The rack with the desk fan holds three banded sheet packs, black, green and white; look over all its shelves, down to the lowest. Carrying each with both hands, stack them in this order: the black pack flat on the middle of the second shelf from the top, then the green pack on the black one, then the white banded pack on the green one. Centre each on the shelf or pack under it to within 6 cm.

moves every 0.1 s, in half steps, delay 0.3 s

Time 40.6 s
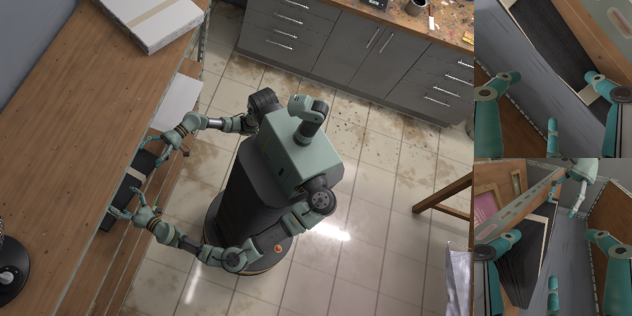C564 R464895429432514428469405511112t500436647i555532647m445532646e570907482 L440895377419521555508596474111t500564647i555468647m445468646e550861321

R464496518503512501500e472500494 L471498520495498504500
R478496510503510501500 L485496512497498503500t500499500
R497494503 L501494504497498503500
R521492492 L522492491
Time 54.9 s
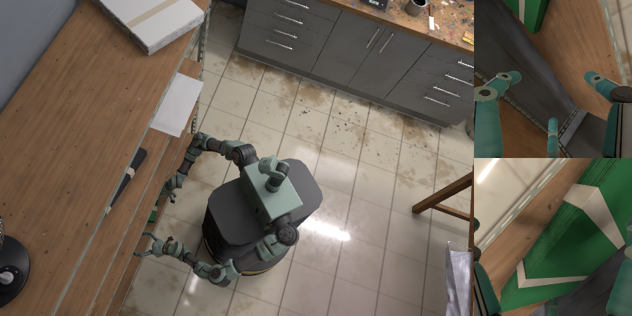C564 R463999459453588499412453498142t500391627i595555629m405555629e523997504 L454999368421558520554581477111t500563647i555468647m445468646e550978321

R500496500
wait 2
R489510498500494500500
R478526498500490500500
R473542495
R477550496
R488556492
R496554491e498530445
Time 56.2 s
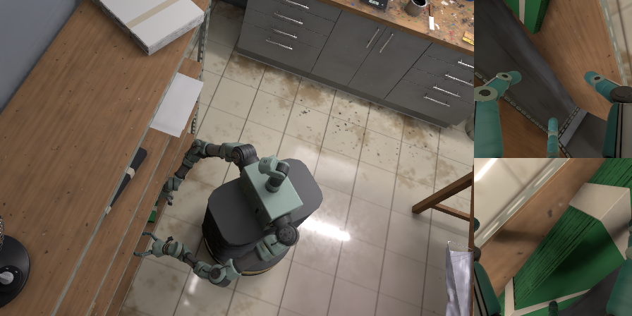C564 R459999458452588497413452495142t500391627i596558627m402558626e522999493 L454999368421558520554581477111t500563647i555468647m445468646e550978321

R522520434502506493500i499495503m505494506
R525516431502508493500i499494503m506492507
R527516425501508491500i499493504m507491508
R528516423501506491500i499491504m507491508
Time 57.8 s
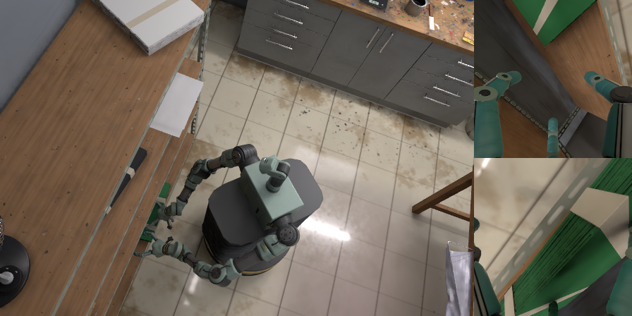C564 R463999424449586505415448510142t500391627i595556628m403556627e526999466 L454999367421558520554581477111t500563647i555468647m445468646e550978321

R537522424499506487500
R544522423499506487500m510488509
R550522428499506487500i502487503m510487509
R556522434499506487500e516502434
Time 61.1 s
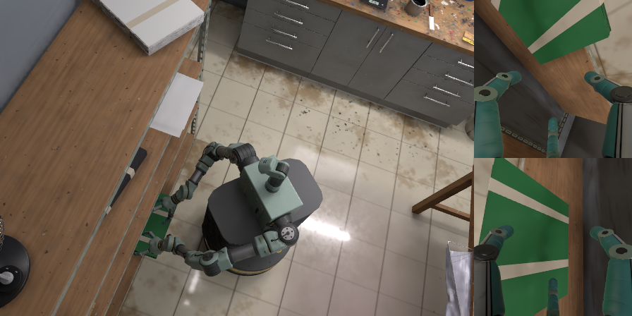C564 R463999425424555464438457566126t500424647i560534647m441534647e547999500 L456999368437577506573562471111t500563647i555468647m445468646e538963333

R555460646504512539500t500500501i494496501m506496501 L503508514487472522500
R563474639518502536500t500508501i481489500m519489500 L500498517491476527500
R570500623533490530500t500502500i499500500m500500499e664522419 L497490525497482531500
R577532608552476523500t500503499i504502499m496502499e634522408 L496484534505488535500
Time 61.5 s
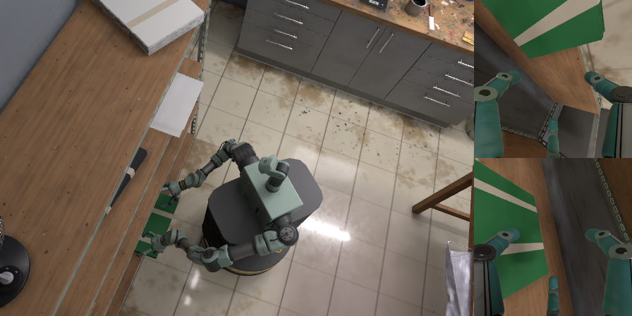C564 R467999448410531470457450576113t500434647i555532647m445532647e574999504 L457999368433573487574564478111t500563647i555468647m445468646e540972339

R576562580562462517500e584516428 L495484538510498532500
R563586549567452513500e527510464 L497486542514506527500
R543598518566446509500m498501500e481506494 L500490539518514519500
R524604495563442508500 L503494537519522512500
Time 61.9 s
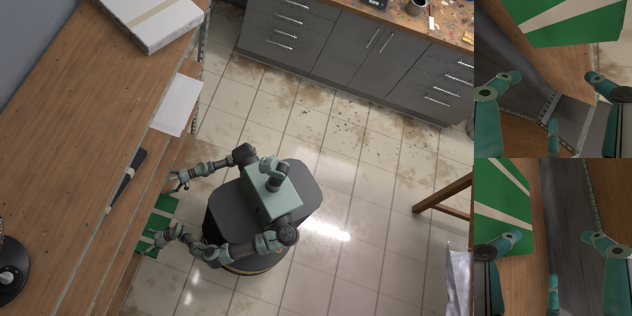C564 R477999465409526466459429557108t500437647i553531647m447531647e596999493 L456999373423561483564575484111t500563647i555468647m445468646e542978343

R511600485559440508500 L508498533519526506500
R506596481554442507500 L513502529518526502500
R506588481550444507500 L517502528515526499500
R506578483543446507500 L519504523514526497500e501490474
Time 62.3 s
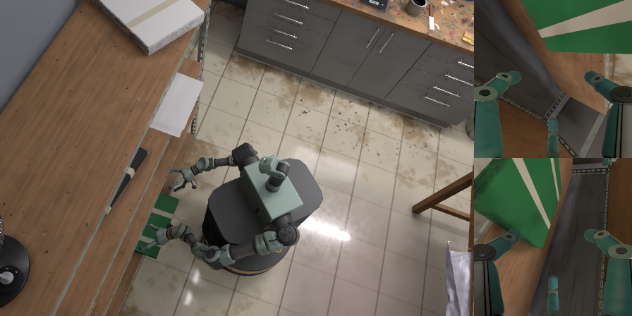C564 R483999466421536451451414515111t500436647i555531646m445532647e591999493 L456999379417556496556582486111t500563647i555468647m445468646e544980340

R508570488539450507500 L521504522513526495500
R511562494534452506500 L524504519512524493500
R512554498529456504500 L523504517511520494500
R511542500525464503500 L523502515509518495500
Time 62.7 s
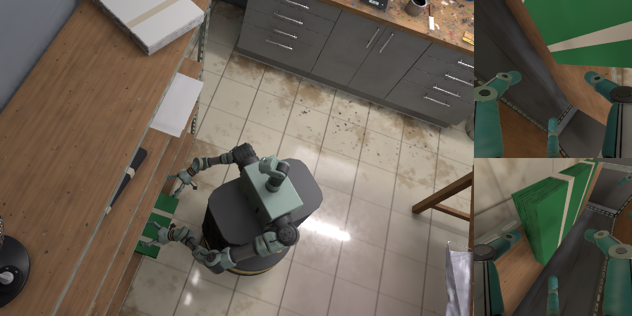C564 R484999462435547440456413479111t500436647i555531646m445532647e579999496 L458999384418557512555582485111t500563647i555468647m445468646e544979336

R509530501518474502500 L516502509505512496500
R505516502511484500500 L510500505503508497500
hold
hold
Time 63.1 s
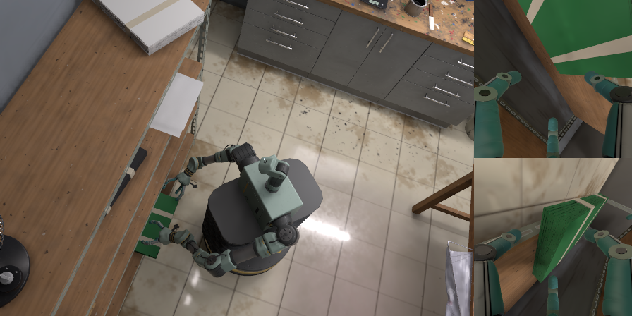C564 R486999462448555435465417458111t500436647i555531646m445532647e570999498 L462999386422559523556581483111t500563647i555468647m445468646e545978332

hold
L502496499
hold
R495496491
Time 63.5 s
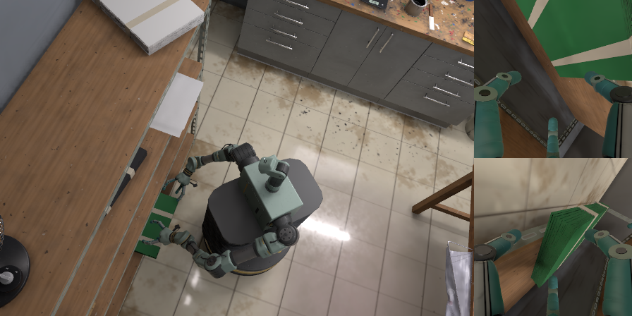C564 R486999462450557434466418455111t500436647i555531646m445532647e568999499 L462999387423559524556581483111t500563647i555468647m445468646e545978332

R484496476
R472498461
R464500450
R460504447
R460508447
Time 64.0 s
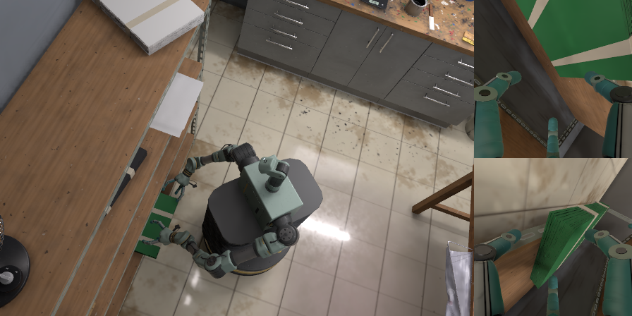C564 R484999459450557434466418455111t500436647i555531646m445532647e567999498 L462999387423559524557581483111t500563647i555468647m445468646e545978332

R464512451
R471512458
R478508470
hold
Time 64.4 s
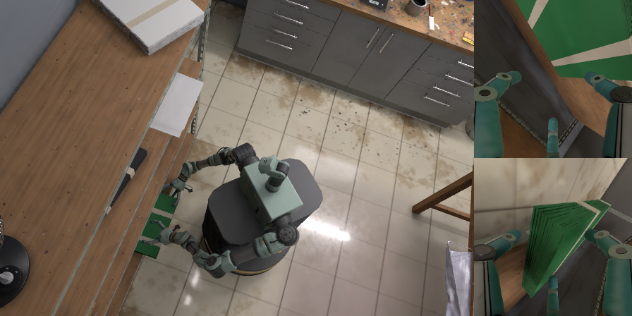C564 R478999451450556434466417455111t500436647i555531646m445532647e561999492 L462999387423559524557581483111t500563647i555468647m445468646e545978332

hold
hold
hold
Rt500513500
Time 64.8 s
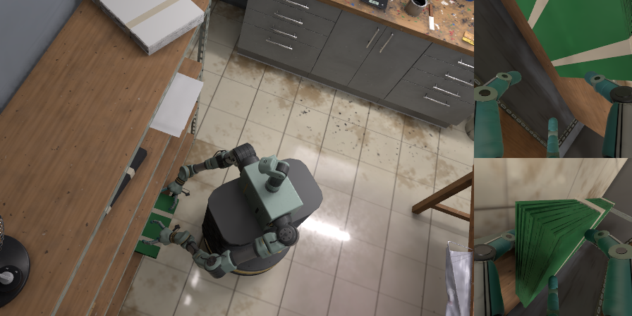C564 R475999448450556434466417455111t500436647i555532646m445532647e557999489 L462999387423559524556581483111t500563647i555468647m445468646e545977332

Rt500525500
Rt500515503
Rt500524498
Rt500530492
Rt500529492i499498500m500497500
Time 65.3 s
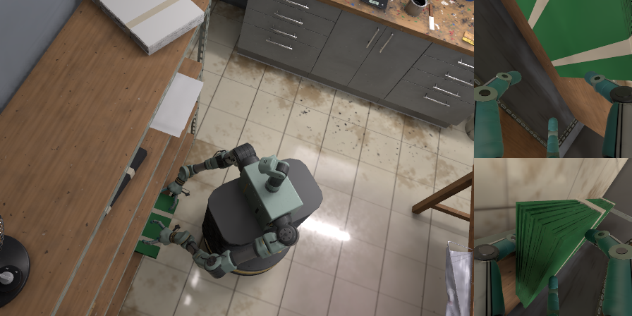C564 R476999448450557434466418455104t500449648i555533646m445534647e557999489 L462999387423559524557581483111t500563647i555468647m445468646e545978332

Rt500521495i498493501m501491501
hold
Rm502489501
hold
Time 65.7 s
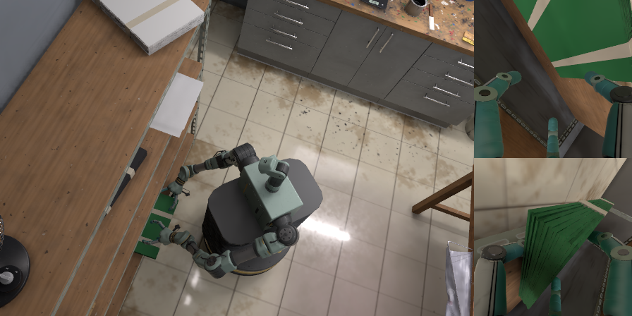C564 R475999447450556434466417456096t500467644i556537646m445539646e558999489 L462999387423559524556581483111t500563647i555468647m445468646e545978332

hold
R496488501499500496500
R492480501493500492500
R486472503489502489500
R482464503486502486500
R480462503483502483500e477490513
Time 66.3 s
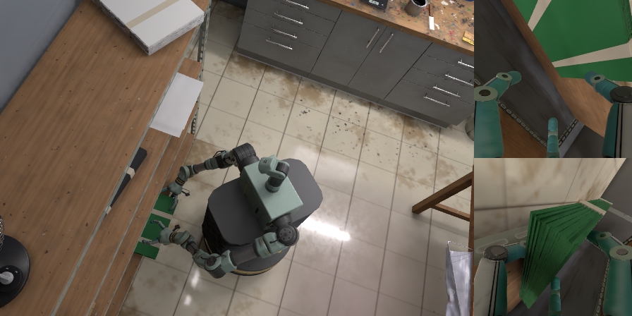C564 R475999447450555433466417457094t500467645i556535646m445538646e557999489 L462999387423559524557581483111t500563647i555468647m445468646e545978332

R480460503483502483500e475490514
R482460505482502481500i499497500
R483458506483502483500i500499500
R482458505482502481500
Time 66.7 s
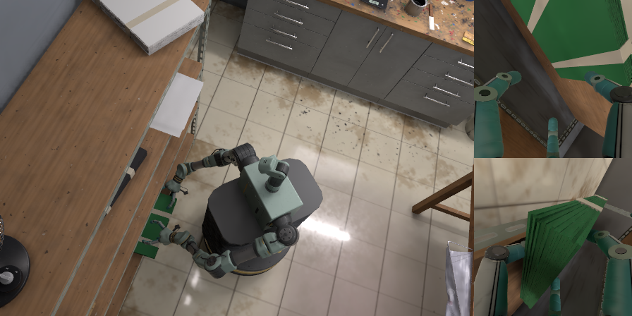C564 R472999448453552429460416465091t500468645i555531647m445537646e554999491 L462999387423559524557581483111t500563647i555468647m445468646e545978332

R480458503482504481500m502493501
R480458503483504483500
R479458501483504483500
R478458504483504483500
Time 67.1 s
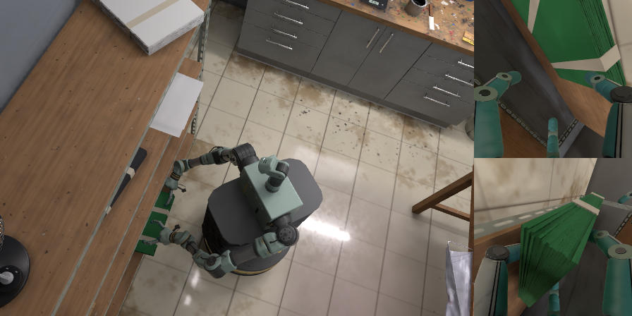C564 R470999449457549424451417474090t500468645i555531647m445534646e551999494 L462999387423559524557581483111t500563647i555468647m445468646e545978332

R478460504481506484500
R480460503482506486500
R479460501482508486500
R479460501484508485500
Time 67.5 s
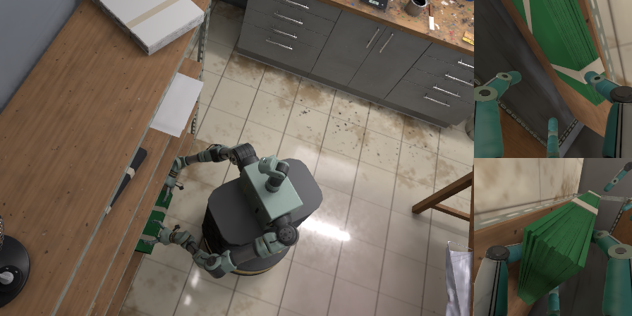C564 R466999449459545421443419483090t500468645i555531647m445533647e547999496 L462999387423559524557581483111t500563647i555468647m445468646e545978332

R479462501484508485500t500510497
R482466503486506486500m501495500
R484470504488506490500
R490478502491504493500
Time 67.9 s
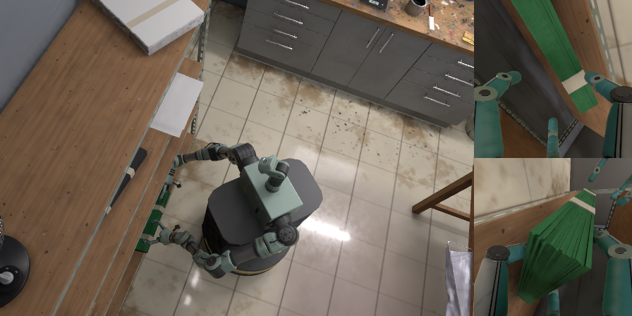C564 R463999449460541418437423492089t500469645i555531647m445533647e545999497 L462999387423559524557581483111t500563647i555468647m445468646e545978332

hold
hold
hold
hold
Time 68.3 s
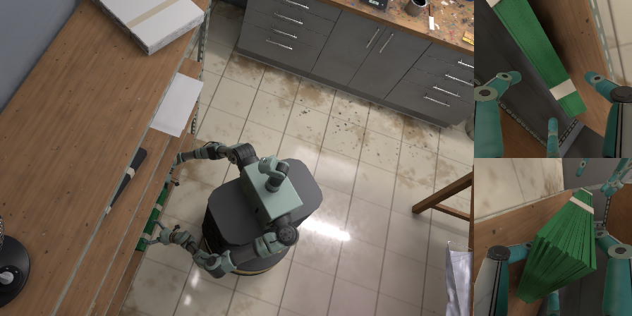C564 R461999450460538417433426498088t500470645i555531647m445533647e543999498 L462999387423559524557581483111t500563647i555468647m445468646e545978332

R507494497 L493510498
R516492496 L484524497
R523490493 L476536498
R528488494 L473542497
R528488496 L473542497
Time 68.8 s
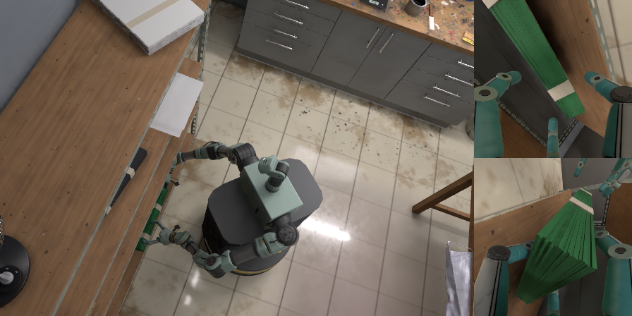C564 R461999449460538417433426498088t500470645i555531647m445533647e544999498 L461999387423559524557581483111t500563647i555468647m445468646e545979333

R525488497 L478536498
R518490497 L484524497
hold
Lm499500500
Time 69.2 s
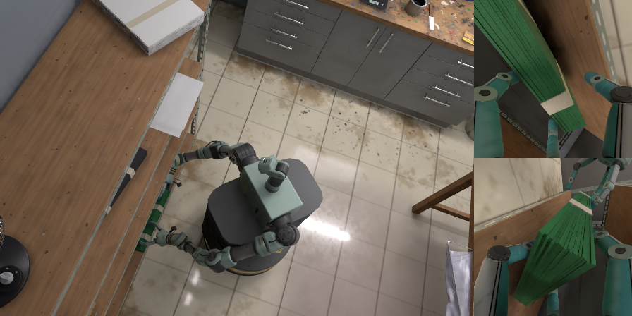C564 R465999448460538417433426498089t500470645i555531647m444532646e549999500 L457999386423559525556581483111t500563647i555468647m445468646e547985341

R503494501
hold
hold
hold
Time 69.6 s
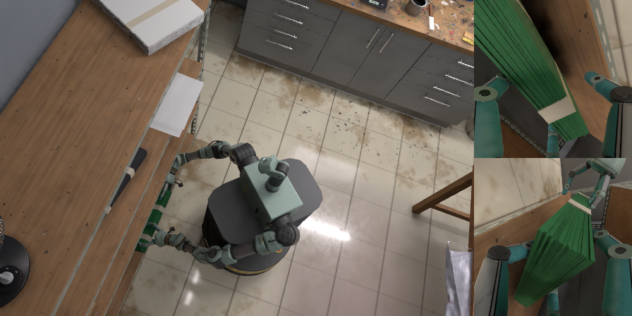C564 R466999448459538417433425499089t500470645i555531647m445532646e551999501 L456999386423559524556581483111t500564647i555468647m445468646e547987344

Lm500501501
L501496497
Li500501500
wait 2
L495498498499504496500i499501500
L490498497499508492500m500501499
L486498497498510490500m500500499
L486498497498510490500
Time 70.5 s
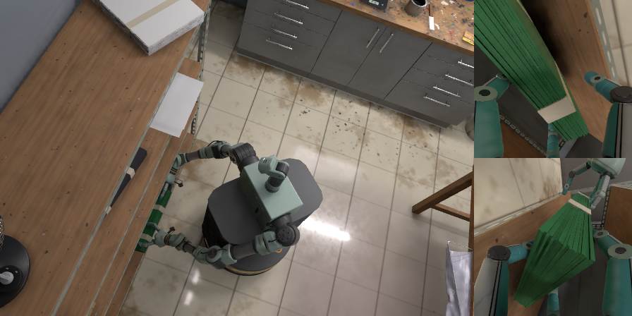C564 R466999448459538417433425499089t500470645i555531647m445532646e551999501 L455999386423559525557580482111t500564647i556468646m445468647e547987344

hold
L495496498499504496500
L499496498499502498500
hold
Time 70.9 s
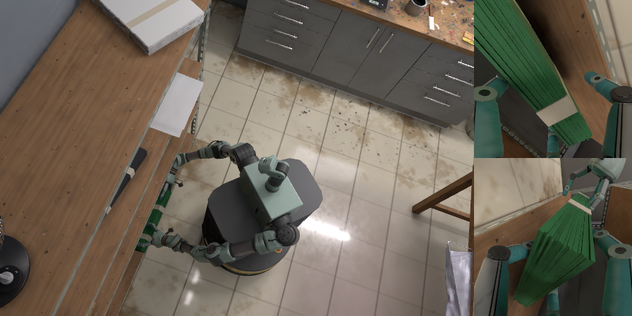C564 R466999448460538417433425499089t500470645i555531647m444532646e551999501 L453999386428563528560577479111t500564647i555468646m445468646e545984347

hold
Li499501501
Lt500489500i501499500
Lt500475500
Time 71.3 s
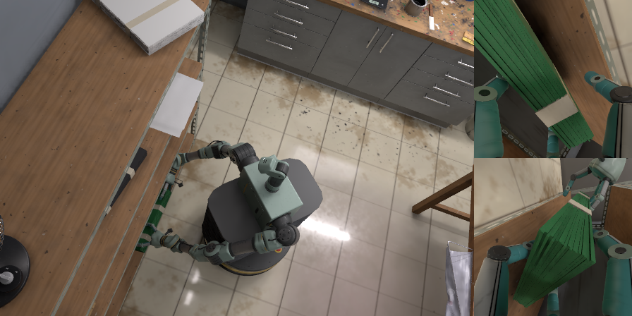C564 R466999448460538417433425499089t500470645i555531647m444532646e551999501 L453999386429564528560577478111t500564647i555468646m445468646e544984348

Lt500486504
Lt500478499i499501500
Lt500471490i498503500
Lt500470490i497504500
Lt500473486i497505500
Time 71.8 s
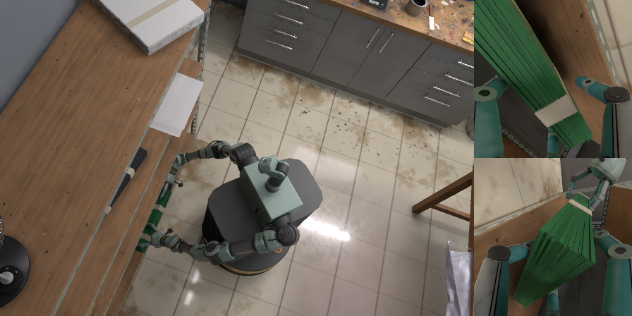C564 R466999448460538417433426499089t500470645i555531647m444532646e551999501 L453999386429564528560577478100t500545649i556467646m445468646e544983348

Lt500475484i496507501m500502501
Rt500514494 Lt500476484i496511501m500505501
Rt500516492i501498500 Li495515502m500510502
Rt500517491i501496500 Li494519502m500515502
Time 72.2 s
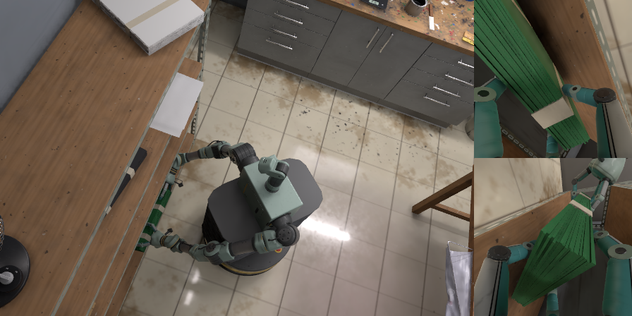C564 R466999448460538417433426499088t500471645i554532647m444531646e551999501 L453999386429564528560577478086t500521642i556464646m445465646e544984348

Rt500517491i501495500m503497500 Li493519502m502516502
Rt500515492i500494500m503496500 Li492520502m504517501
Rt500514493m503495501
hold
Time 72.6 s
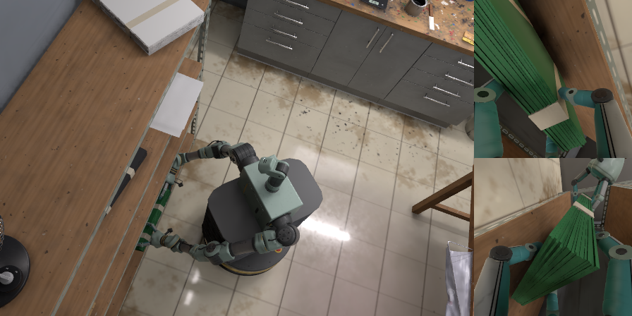C564 R467999448460537417433426499085t500476643i554534646m444531646e551999501 L453999386428564528560577478083t500518639i556464646m444465647e545984348

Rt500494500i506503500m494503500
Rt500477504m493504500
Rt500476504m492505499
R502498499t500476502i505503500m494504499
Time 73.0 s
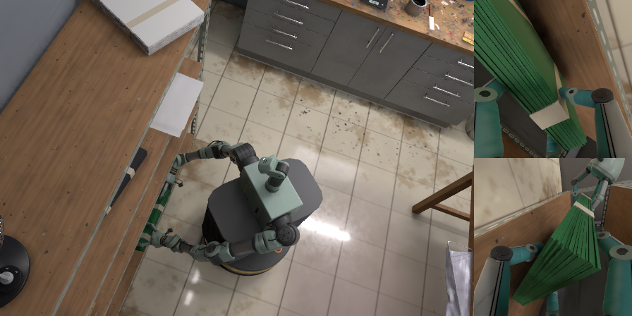C564 R467999448459537417433426499085t500477642i554534646m444531646e551999501 L453999386428563529560577478083t500518640i555465647m445466647e545984348

Rt500480500i505502500m497503500
Rt500488500
R502498499
Ri501499501m501500501
